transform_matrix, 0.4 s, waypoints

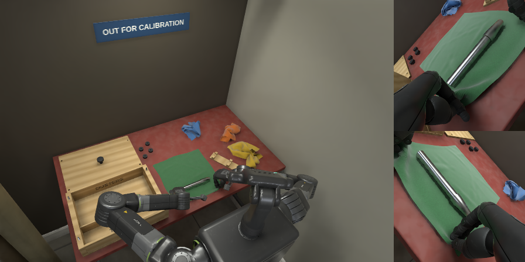R 379 -204 865, 0 0 -100, 94 33 0, 0, tips 13 40 125, 23 49 125, 6 51 125, -10 43 56, -22 42 51. L 384 23 863, 0 0 -100, -94 34 0, 0, tips 11 -60 116, 21 -26 113, 6 -49 66, -10 -43 56, -22 -42 51. Base. Camera -194 369 2026, 60 -40 -69, -49 -87 9
right matrix: -0.335 0.942 -0.002 0.379 0.942 0.335 -0.002 -0.204 -0.001 -0.002 -1.000 0.865; gripper: 0.000; thumb: 0.013 0.040 0.125; index: 0.023 0.049 0.125; middle: 0.006 0.051 0.125; ring: -0.010 0.043 0.056; little: -0.022 0.042 0.051
left matrix: -0.339 -0.941 0.000 0.384 -0.941 0.339 0.001 0.023 -0.001 0.001 -1.000 0.863; gripper: 0.000; thumb: 0.011 -0.060 0.116; index: 0.021 -0.026 0.113; middle: 0.006 -0.049 0.066; ring: -0.010 -0.043 0.056; little: -0.022 -0.042 0.051
base: 0.000 0.000 0.000

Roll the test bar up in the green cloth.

right matrix: -0.334 0.943 -0.004 0.380 0.943 0.334 -0.002 -0.205 -0.001 -0.004 -1.000 0.870; thumb: 0.021 0.080 0.103; index: 0.018 0.032 0.116; middle: 0.004 0.032 0.114; little: -0.021 0.041 0.052
left matrix: -0.339 -0.941 -0.001 0.385 -0.941 0.339 0.002 0.023 -0.001 0.001 -1.000 0.870; thumb: 0.019 -0.076 0.107; index: 0.024 -0.016 0.105; middle: 0.006 -0.047 0.066
